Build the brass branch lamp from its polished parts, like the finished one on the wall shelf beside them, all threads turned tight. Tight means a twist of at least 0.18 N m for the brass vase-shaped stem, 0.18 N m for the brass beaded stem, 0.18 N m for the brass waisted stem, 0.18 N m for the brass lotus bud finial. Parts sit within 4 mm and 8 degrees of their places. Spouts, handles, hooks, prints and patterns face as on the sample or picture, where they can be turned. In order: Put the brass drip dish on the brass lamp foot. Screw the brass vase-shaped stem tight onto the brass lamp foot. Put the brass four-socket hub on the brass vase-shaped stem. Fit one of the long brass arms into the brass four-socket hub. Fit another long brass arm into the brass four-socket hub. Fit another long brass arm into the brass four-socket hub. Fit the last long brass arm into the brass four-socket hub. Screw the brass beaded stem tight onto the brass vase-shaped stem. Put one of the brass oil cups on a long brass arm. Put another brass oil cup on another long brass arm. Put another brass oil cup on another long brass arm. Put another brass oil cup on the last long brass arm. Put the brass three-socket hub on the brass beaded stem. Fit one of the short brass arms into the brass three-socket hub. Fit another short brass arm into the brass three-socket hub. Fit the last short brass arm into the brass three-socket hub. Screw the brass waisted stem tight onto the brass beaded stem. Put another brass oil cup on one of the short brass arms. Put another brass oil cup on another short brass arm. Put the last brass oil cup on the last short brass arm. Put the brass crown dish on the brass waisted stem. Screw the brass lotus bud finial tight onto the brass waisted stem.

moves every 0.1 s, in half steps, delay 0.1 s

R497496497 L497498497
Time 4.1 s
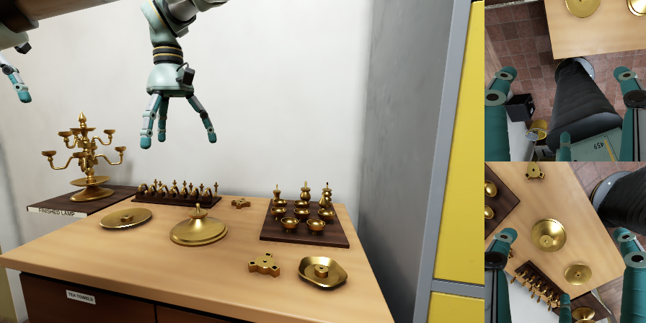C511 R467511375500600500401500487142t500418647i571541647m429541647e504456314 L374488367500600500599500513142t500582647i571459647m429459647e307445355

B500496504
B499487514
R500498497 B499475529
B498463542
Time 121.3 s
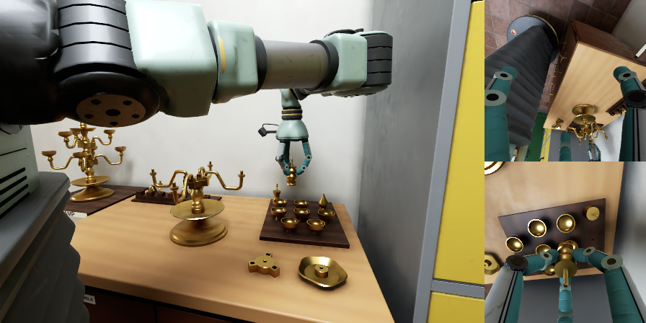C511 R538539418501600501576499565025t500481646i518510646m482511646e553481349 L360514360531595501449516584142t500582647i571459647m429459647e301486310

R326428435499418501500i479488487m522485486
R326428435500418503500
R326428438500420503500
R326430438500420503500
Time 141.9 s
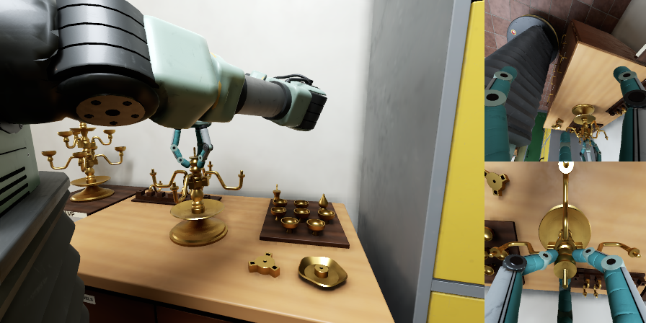C511 R473528396500600500423500564025t500480646i517510646m482510646e535495374 L360514360531595501449515584142t500582647i571459647m429459647e301486310

R499496499500462500500t500498500i502501500m498501500
R500496497500430500500t500498499i502502499m498502499
R500498497500398500500t500497499i503502499m497503499
R500498497500370500500t500493500i507504500m494504500
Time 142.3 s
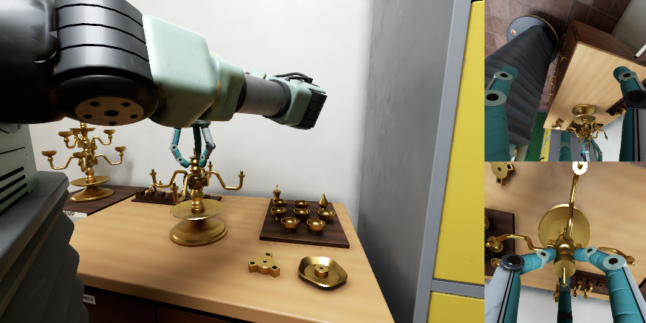C511 R473528396500600500412500547031t500476646i519511645m479511646e535494374 L360514360531595501449515584142t500582647i571459647m429459647e301486310

R499498496501354501500i507504501
R499498496501344501500m496503501
R499496496501340501500t500498501
R500496497500338500500
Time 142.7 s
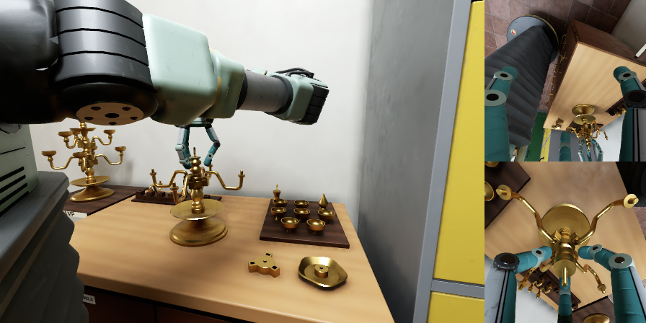C511 R473528396499600500403499476044t500470646i526515646m474515646e536492373 L360514360531595501449516584142t500582647i571459647m429459647e301486310

R500496497500338500500
R500498497500338500500
R499498496500338500500
R499498496500338500500
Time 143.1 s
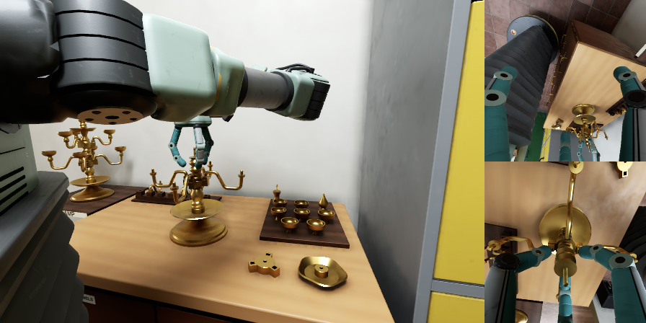C511 R473528396500600499453499412046t500469647i526515646m473515646e536490373 L360514360531595501449515584142t500582647i571459647m429459647e301486310

R499496496500338500500
R499496496501338501500
R500496497501338501500
R500498497500338500500
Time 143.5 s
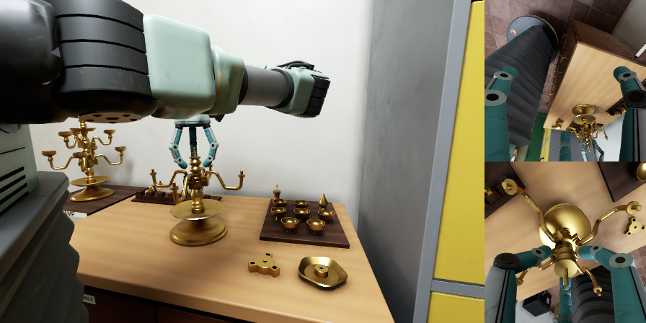C511 R473528396500600499533499406046t500469647i527515646m473515646e536488373 L360514360531595501449515584142t500582647i571459647m429459647e301486310

R500498497500338500500
R499496496500338500500
R499496496500338500500
R499496496500338500500
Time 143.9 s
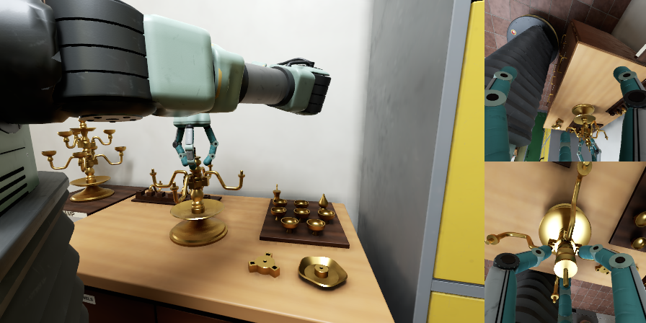C511 R473528396501600500592499461046t500469647i527515646m473515646e537487373 L360514360531595501449515584142t500582647i571459647m429459647e301486310

R500498497500338500500
R500498497500338500500
R500498497499338501500t500502500i498499501m502499500
R499496496499338501500t500505499i495497499m505497499
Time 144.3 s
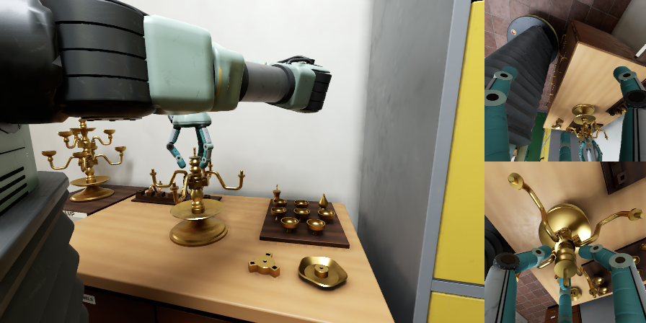C511 R473528396501600500591499542046t500469647i527515646m473515646e537486373 L360514360531595501449515584142t500582647i571459647m429459647e301486310

R497496497499338501500t500502500i498499500m502499500
R499496499501344501500t500505498i494497498m506497498
R499498499501354501500t500503501i498499501m502499501
R500496497500380500500t500507501i498499501m505497501
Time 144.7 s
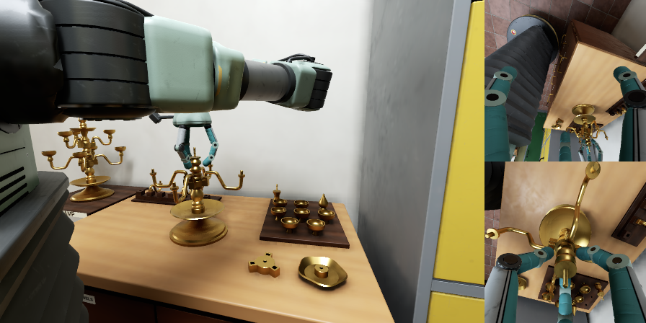C511 R473528396500600500532500595036t500474646i522513646m478513645e537485372 L360514360531595501449515584142t500582647i571459647m429459647e301486310

R499498496500408500500t500504499i494497498m506497498
R499496496500444500500t500503500i498499500m502499500
R497496497500472500500i497498500
R499496496500504500500t500506498i495496498m507496497
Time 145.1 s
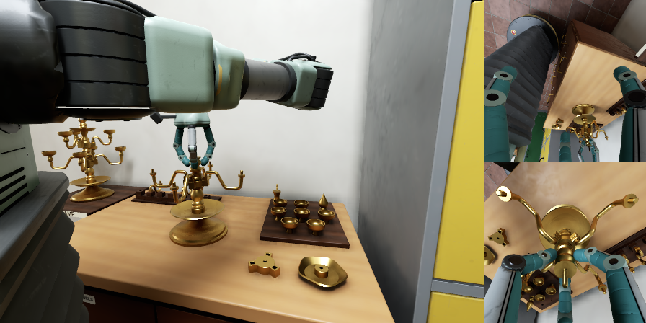C511 R473528396500600500485500599029t500478646i519512646m480511646e538485372 L360514360531595501449515584142t500582647i571459647m429459647e301486310

R500498497500530500500t500514493i484490491m519490490
R500498497500568500500t500516492i482489489m521488488
R500496497501602499500
R497496497501630499500i482491490
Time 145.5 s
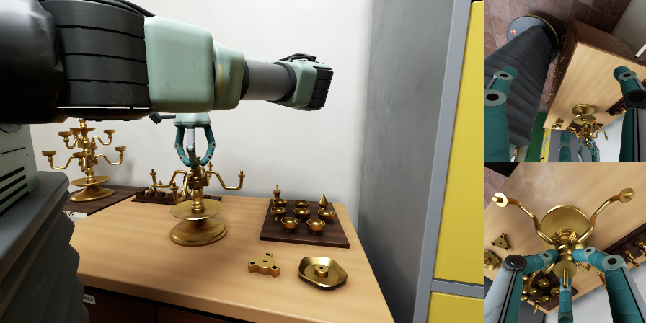C511 R473528396500600500501500600025t500480646i518510645m482511645e538485372 L360514360531595501449516584142t500582647i571459647m429459647e301486310

R499496496501646499500
R499496496500656500500i482492490e494500503
R500496497500660500500
R499496496500662500500
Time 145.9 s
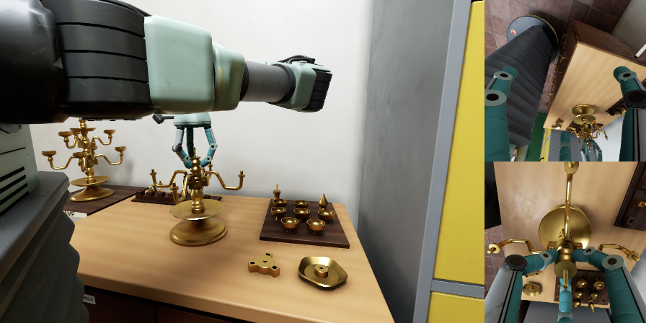C511 R473528396500600500568500574025t500480645i518510645m482511645e537486372 L360514360531595501449516584142t500582647i571459647m429459647e301486310

R499496496500662500500t500515493i480491490m520487489
R499496496501662499500
R499496496500662500500t500517491i477490487m522485486
R499496496500662500500t500519490i475488485m525484484
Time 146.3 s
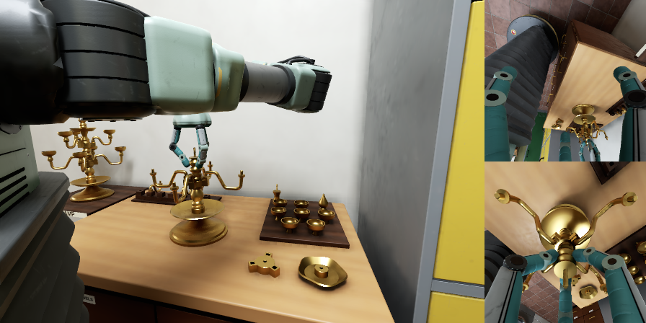C511 R473528396500600500600500500025t500480645i518510645m482511646e537486372 L360514360531595501449516584142t500582647i571459647m429459647e301486310

R499496496500664500500t500518491i476489486m523484485
R499496496499664499500t500519490i475488484m525484483
R499496496499662499500t500520489i474488483m526483482
R497496494499662499500
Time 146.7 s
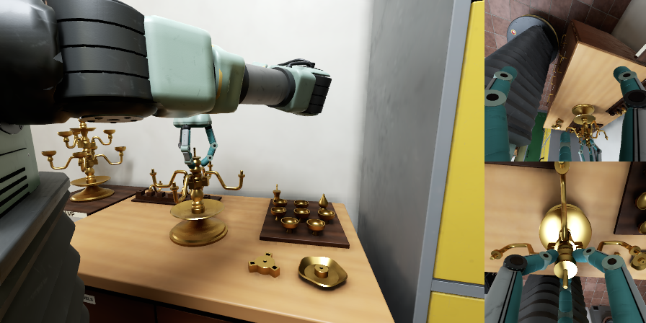C511 R473528396500600499567499426024t500480645i518510645m482511646e537487373 L360514360531595501449515584142t500582647i571459647m429459647e301486310

R497496494501662499500i474488484
R497496494501662499500
R497496494501662499500
R497496494500662500500
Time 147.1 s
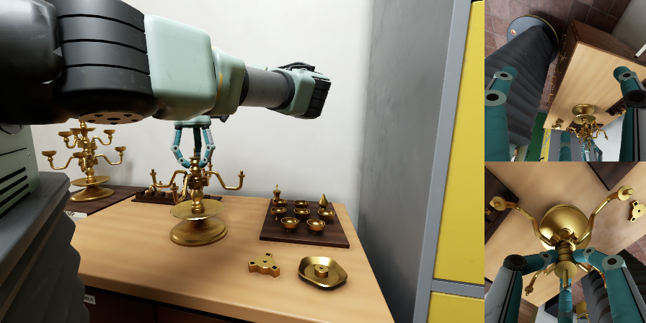C511 R474528396500600500490500400024t500480645i517510645m482511645e537489373 L360514360531595501449515584142t500582647i571459647m429459647e301486310

R496496496500662500500
R496496496500662500500
R496496496500662500500
R496496496500662500500
